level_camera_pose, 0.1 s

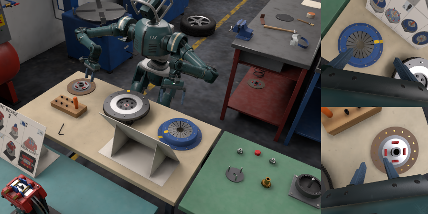R -427 1164 1701, -26 94 -20, -73 -5 68, 47. L 118 1060 1352, -6 91 -41, -99 0 13, 110. Base. Camera 1277, 3 63 77, 100 -5 0
R393791675474594480427495568047 L529765588494591459401500513110 B500500500

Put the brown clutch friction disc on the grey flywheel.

R383792683470593477435498576047
